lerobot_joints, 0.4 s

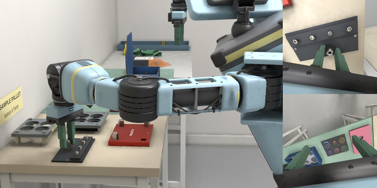R joints 25 119 27 110 126 -99 32, 375 -398 247, 0 0 -100, 0 100 0, 110. L joints 119 35 -87 72 90 -94 18, 620 255 32, -1 0 -100, 33 94 0, 25. Torso joints 387. Base. Camera 127 1398 511, 22 -94 -26, -98 -22 -2
{"right_j1.pos": 24.8, "right_j2.pos": 119.5, "right_j3.pos": 27.4, "right_j4.pos": 110.5, "right_j5.pos": 125.9, "right_j6.pos": -98.6, "right_j7.pos": 31.5, "right_grip.pos": 100, "left_j1.pos": 119.2, "left_j2.pos": 34.7, "left_j3.pos": -87.3, "left_j4.pos": 71.9, "left_j5.pos": 89.7, "left_j6.pos": -93.5, "left_j7.pos": 17.8, "left_grip.pos": 23, "t1.pos": 386.9, "forward.pos": 0.0, "left.pos": 0.0, "turn_left.pos": 0.0}

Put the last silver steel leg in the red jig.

{"right_j1.pos": 24.7, "right_j2.pos": 119.5, "right_j3.pos": 27.4, "right_j4.pos": 110.5, "right_j5.pos": 125.9, "right_j6.pos": -98.6, "right_j7.pos": 31.5, "right_grip.pos": 100, "left_j1.pos": 119.2, "left_j2.pos": 34.6, "left_j3.pos": -87.3, "left_j4.pos": 71.8, "left_j5.pos": 89.7, "left_j6.pos": -93.5, "left_j7.pos": 17.7, "left_grip.pos": 0, "t1.pos": 386.9, "forward.pos": 0.0, "left.pos": 0.0, "turn_left.pos": 0.0}
